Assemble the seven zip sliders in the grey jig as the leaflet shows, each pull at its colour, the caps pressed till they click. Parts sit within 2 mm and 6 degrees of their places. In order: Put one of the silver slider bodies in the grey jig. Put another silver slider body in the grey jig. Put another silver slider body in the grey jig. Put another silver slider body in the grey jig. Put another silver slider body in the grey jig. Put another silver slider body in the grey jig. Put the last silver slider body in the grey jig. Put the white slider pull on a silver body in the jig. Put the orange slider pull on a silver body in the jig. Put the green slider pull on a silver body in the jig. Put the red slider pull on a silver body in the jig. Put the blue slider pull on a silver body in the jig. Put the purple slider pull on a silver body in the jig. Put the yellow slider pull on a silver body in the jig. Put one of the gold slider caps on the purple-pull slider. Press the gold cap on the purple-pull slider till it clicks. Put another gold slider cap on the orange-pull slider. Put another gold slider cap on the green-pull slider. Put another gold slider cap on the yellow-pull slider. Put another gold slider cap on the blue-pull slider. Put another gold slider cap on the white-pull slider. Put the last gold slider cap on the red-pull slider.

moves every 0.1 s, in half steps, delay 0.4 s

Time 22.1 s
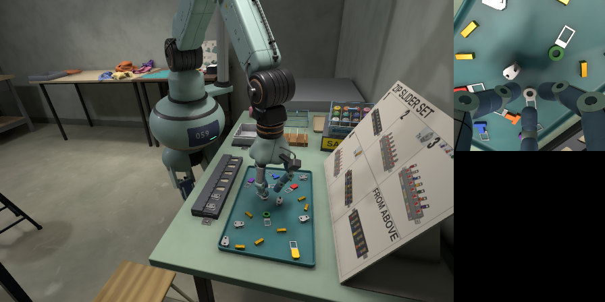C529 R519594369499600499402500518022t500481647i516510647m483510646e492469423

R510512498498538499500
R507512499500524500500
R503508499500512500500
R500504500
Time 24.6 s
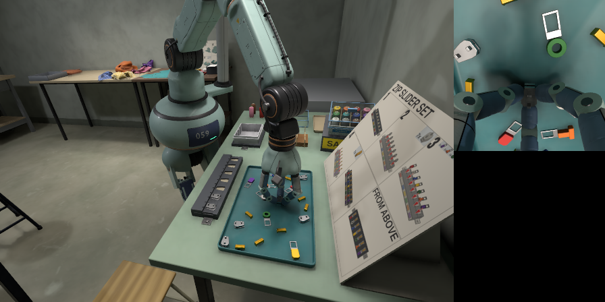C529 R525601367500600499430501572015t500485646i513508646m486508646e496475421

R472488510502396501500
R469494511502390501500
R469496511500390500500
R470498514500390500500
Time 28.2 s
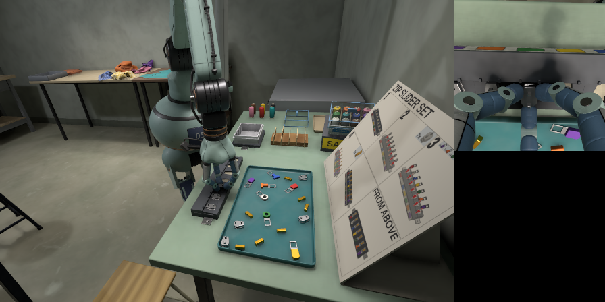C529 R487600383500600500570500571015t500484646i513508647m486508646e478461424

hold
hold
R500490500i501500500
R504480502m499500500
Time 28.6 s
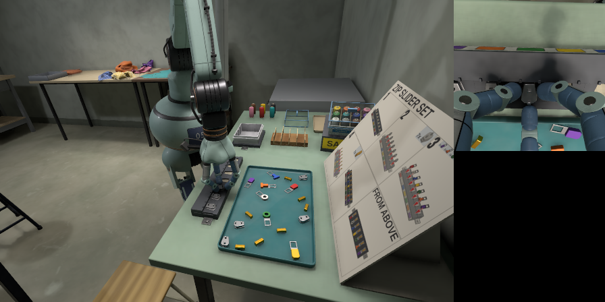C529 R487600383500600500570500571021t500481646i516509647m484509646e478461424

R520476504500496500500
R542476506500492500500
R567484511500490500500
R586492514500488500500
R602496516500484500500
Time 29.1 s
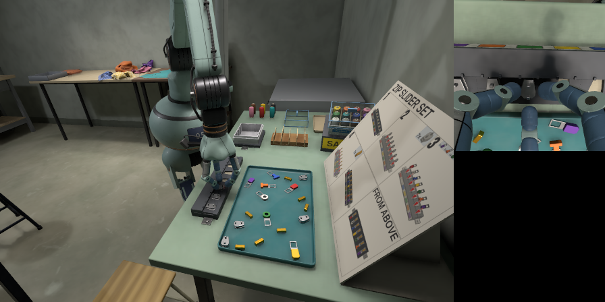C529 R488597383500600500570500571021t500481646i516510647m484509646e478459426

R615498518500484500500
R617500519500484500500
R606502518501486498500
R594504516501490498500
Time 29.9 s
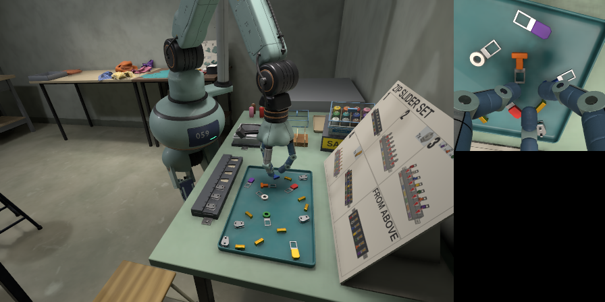C529 R528594389499600500555501584022t500481646i517510647m483509646e496462433

R520516504500498500500
R509510500
R502504501
hold
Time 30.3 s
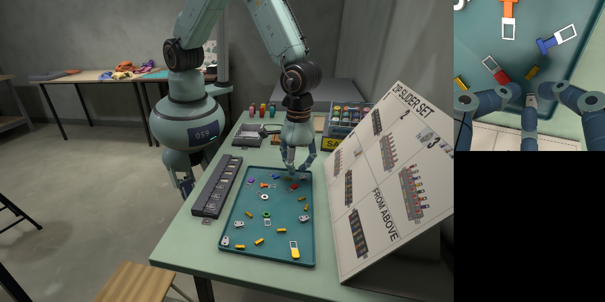C529 R541596392500600499550501586022t500481646i517510647m483509646e504466434

hold
R500506500
R498512499
R498512499
R501508498
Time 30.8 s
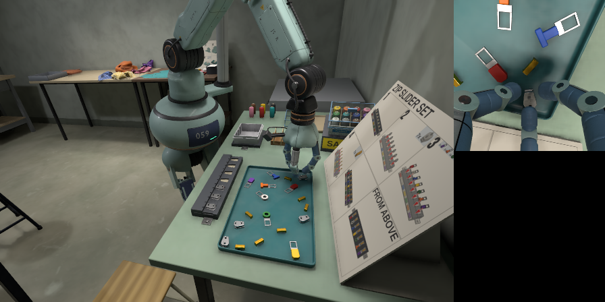C529 R543598392500600499550501587022t500481646i517510647m483509646e506468433

R500506500
R500504500
hold
Rm500500501
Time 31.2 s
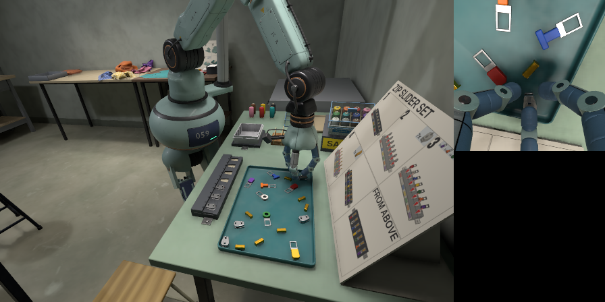C529 R543600392500600499550501587022t500481646i517510647m483509646e506469433

hold
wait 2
R499502502
R493502505m499501500
R489502508
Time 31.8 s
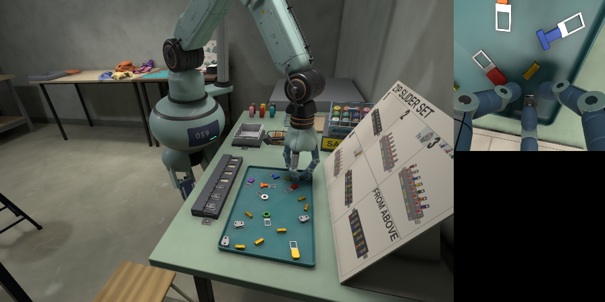C529 R543601392500600499550501587022t500481646i517510647m484509646e506470432

R485500510
R484500512
R485500510
R486500509
hold
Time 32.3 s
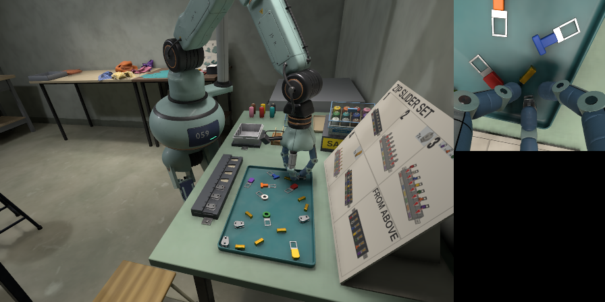C529 R541601393500600499550501587022t500481646i517510647m483509646e506469433

R497496501m501501501
R502490501
R504486500500498500500m501500500
R516490500500494500500
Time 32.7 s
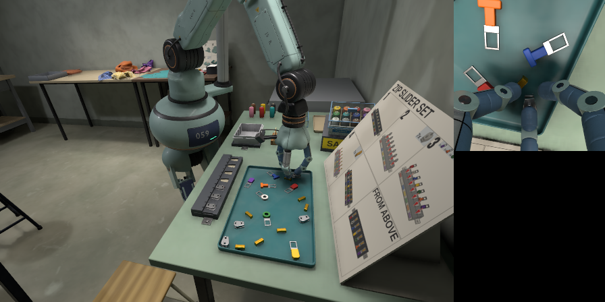C529 R539601395500600499550501587022t500481646i517510647m483510647e505467433

R525496500500490500500m500499499
R523502499500490500500
R516504500500492500500
R509504500
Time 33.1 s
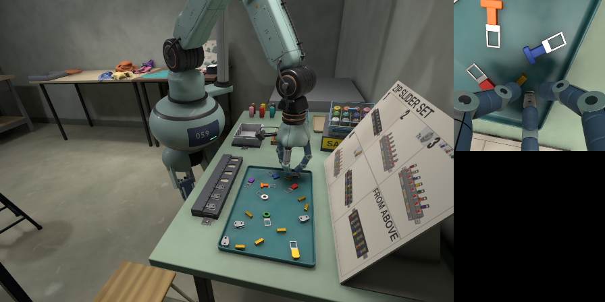C529 R539598395500600499549501587022t500481646i517510647m484510647e504466434

hold
R500500500
hold
R500502500
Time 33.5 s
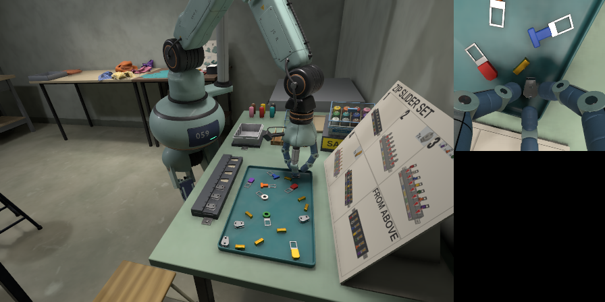C529 R543599395500600499543501590022t500481646i517510647m484510646e506468435

R500510500500508500500
R499518502500514500500
R500520500
R500516500t500505500i495497500m504498500
R500510500
R500506500t500505500m504498500
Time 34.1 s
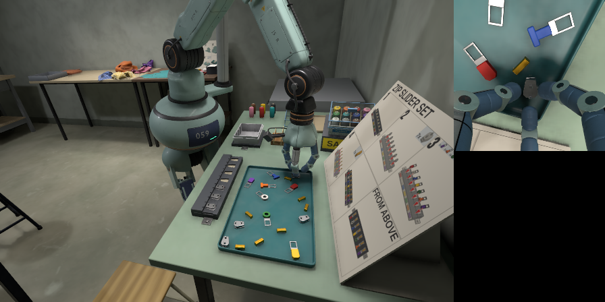C529 R544599395500600499544501590022t500481646i517510647m484510646e507468434

Rt500501499i498499499m501499499
Rt500504498i494497497m505497497
Ri494496497
hold
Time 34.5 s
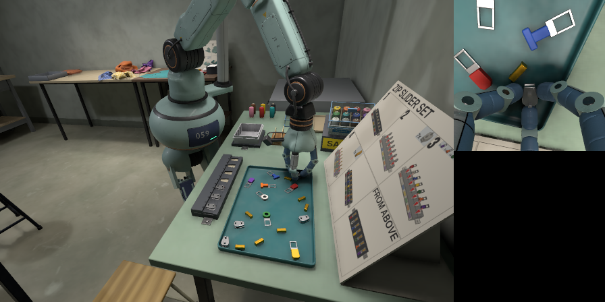C529 R544603395500600499549501587018t500484647i515509647m485509647e508471433

R500500500t500504498
R500498500
R500490500
R496480500500502500500i495497498
R479470500500504500500t500503499i496497498m503498499
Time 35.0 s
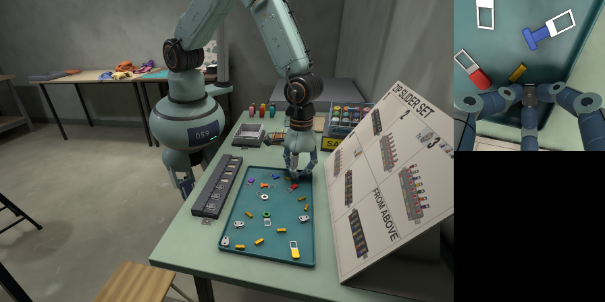C529 R544603395500600499548501587015t500485646i513508647m487508646e508471433

R460466499500504500500
R435472495500508500500
R415480493500512500500
R396488492502514501500
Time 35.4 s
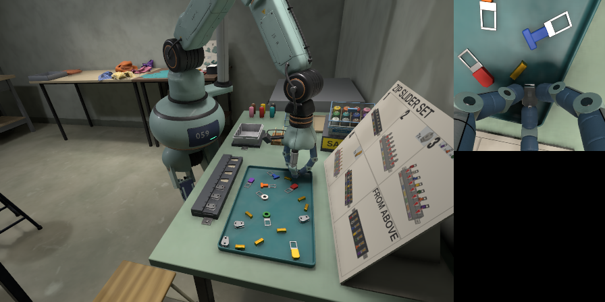C529 R543601395500600499549501587015t500485646i513508647m487508646e507469434

R384494492502516501500
R384498492500518500500
R392502494500520500500
R407504496501518503500
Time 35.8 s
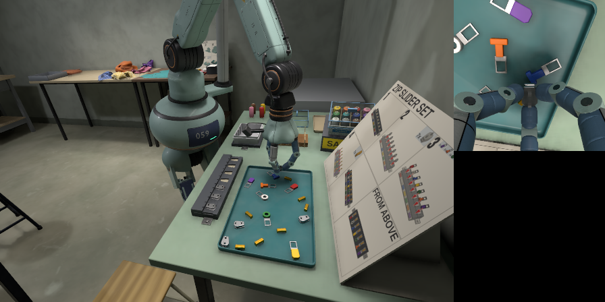C529 R527595394500600499555501583015t500485647i513508647m486508646e499462435

R420506493501514503500
R439510495500512500500
R454514498500510500500
R475518500
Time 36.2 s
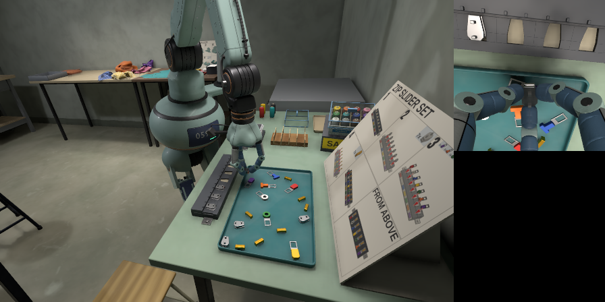C529 R503595393501600500566500575015t500485647i513508647m486508646e487456433

R491518500
R498510499499500502500i496496498
hold
R500500500
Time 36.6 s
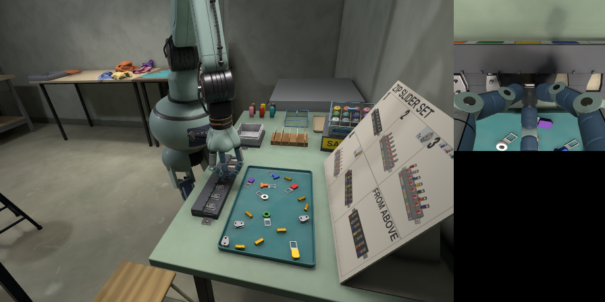C529 R490597392501600500572499569015t500485647i513508647m486508646e480456430

hold
hold
R500500500500502500500
R500502500500504500500
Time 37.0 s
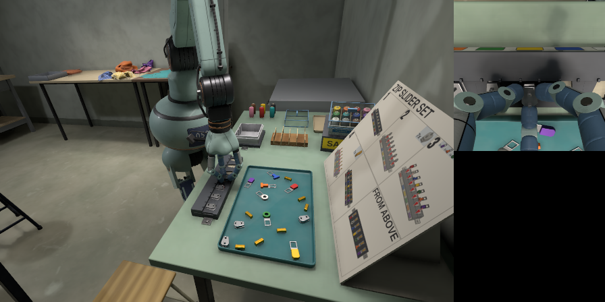C529 R490599392500600500572500569015t500485647i514507647m486508646e480458428

R500504500500504500500
Rt500503499i497498498m503499499
Rt500501500i499499500m501500500
Rt500499500i501501500m499501500
Rt500497500i503502500m497501500
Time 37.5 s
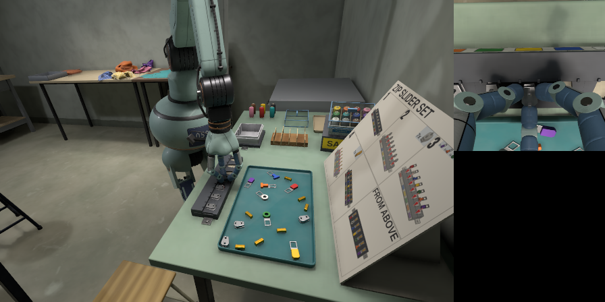C529 R490599392500600500573500568015t500485647i514507647m486508646e480458428

hold
Ri502501500m498501500
Rt500499500
hold
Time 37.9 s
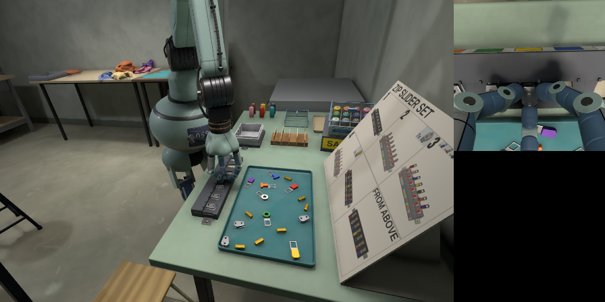C529 R490600392500600500574500568017t500484647i514508647m486509647e480458428

hold
R500490500m501500500
R504480497500502500500
R518474487500508500500
R535478473502518501500
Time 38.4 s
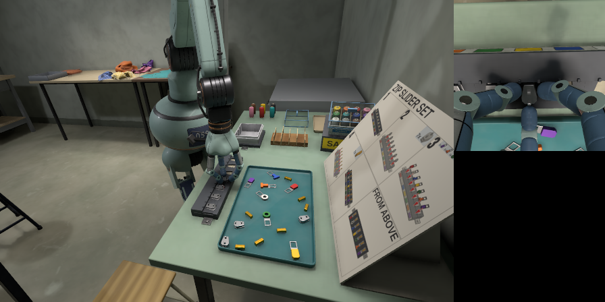C529 R490600392500600500574500568021t500482647i516509647m483509647e480458428

R553484456502530501500m499500500
R569492444500538500500
R583496433498546499500
R591500426498552499500
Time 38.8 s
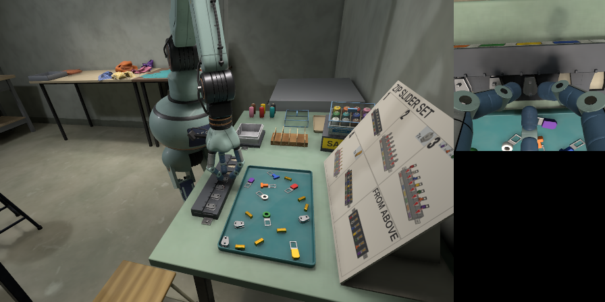C529 R491597392500600499575500566021t500482647i516509647m484509647e480456430

R591502426500554500500
R588502429498552499500
R576504439498546499500
R565506446498540499500
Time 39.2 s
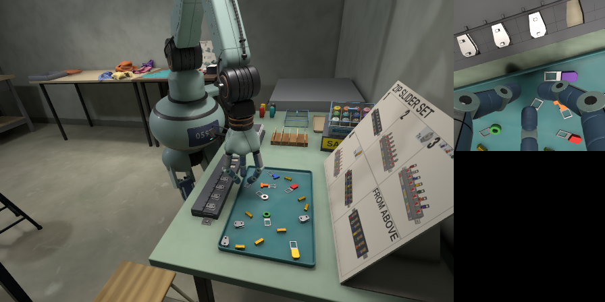C529 R503594381500600500588500547021t500481647i516509647m484509647e486461428

R553510456498534499500
R541512465499528497500
R528516477499518497500
R516516486498510499500
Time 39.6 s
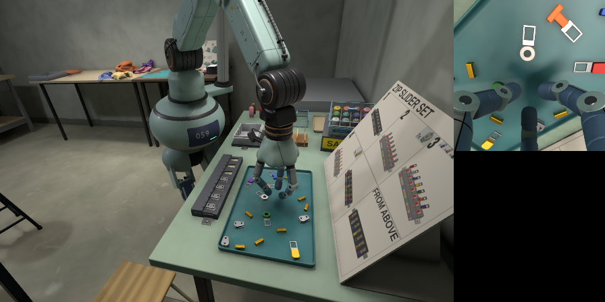C529 R524594364499600500600501505022t500481647i516509647m483509647e494473421

R508510493
hold
hold
hold
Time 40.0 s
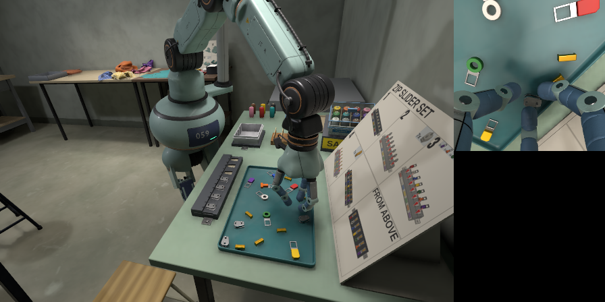C529 R534597356500600500599500485022t500481647i516509647m483509647e499483418

R500506500
R500512500
R500514500
R500510500
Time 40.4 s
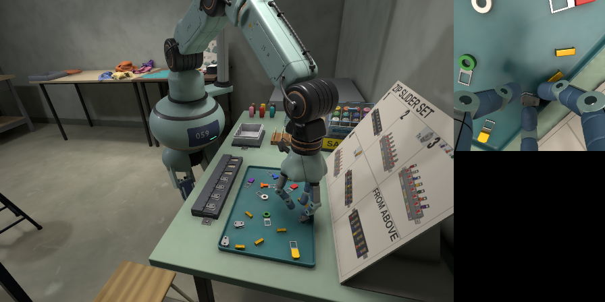C529 R535598355500600499599500483022t500481647i516509647m483509647e500485417

R500506500
hold
R500502500
hold
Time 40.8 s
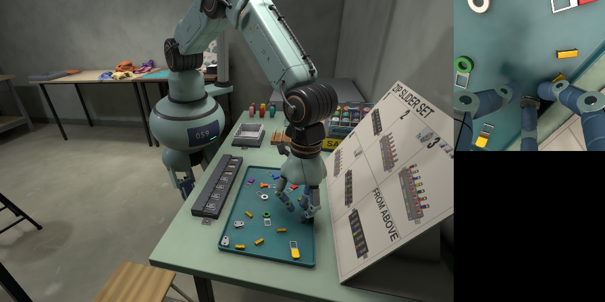C529 R535600355500600499599500483022t500481647i516509647m483509647e500486417

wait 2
R497500501
hold
R491500504
R484500505
R480500508
R480500508
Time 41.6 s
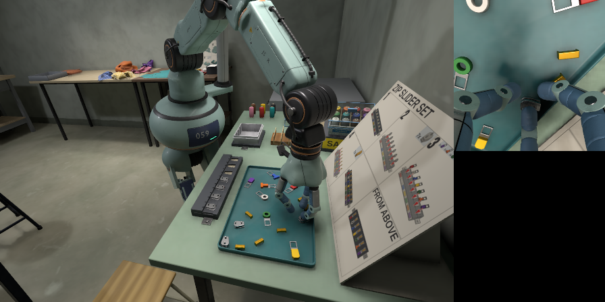C529 R534601355500600499599500483022t500481647i516509647m483509646e500486417

R489498503
R497496501500502500500m500500501
R500490500500504500500
R500484500500510500500m501500500
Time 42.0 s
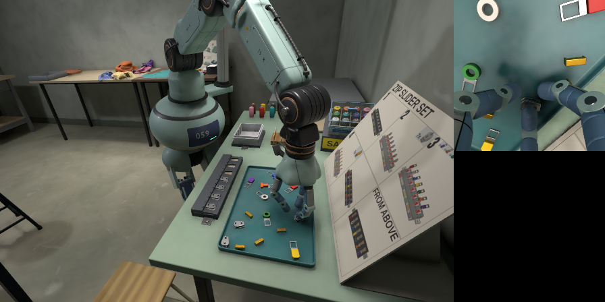C529 R532601357500600499599500483022t500481647i516509647m483509646e499484417

R499486497500526500500
R501490494500542500500m500500499
R502494492500558500500
R504498493500570500500
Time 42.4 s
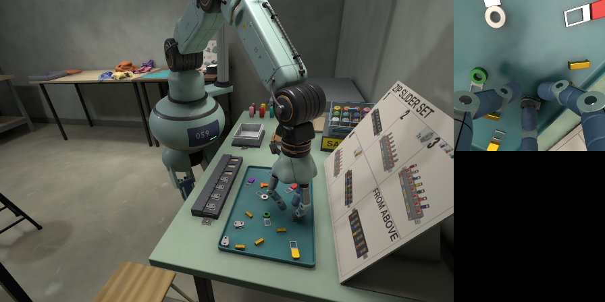C529 R530599357500600499598500481022t500481647i516509647m483510647e498482417

R502500492500582500500
R502500492500590500500
R502500492500592500500
R502500492500588500500
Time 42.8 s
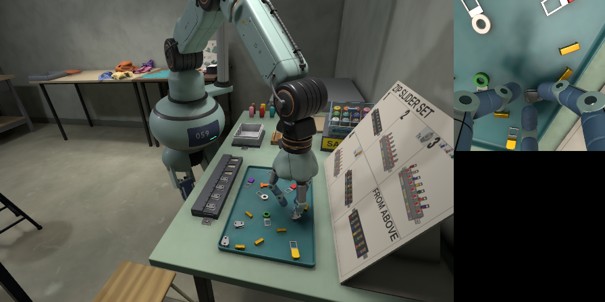C529 R530597356500600499588500453021t500481647i516509647m484509646e497482417

R502502492500578500500
R503502495498568499500
R502504496498556499500
R502504496500544500500
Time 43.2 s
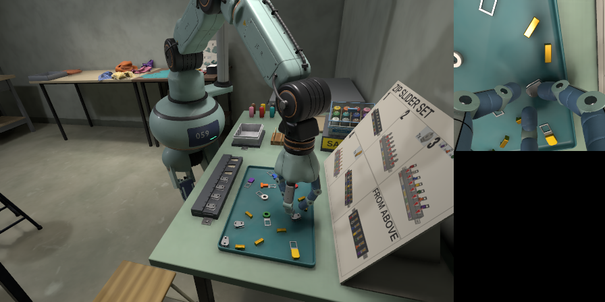C529 R531597355499600499549500413022t500481647i516509647m483510646e498483417

R502506496500532500500
R501508498500522500500
hold
R500502500500502500500
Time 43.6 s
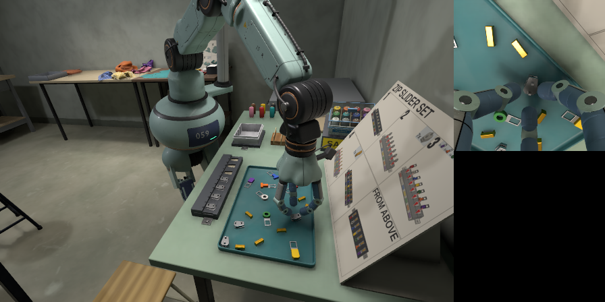C529 R531597353500600499491499400022t500481647i516509647m483510646e498484416

hold
hold
R500510500500502500500
R498518499500504500500
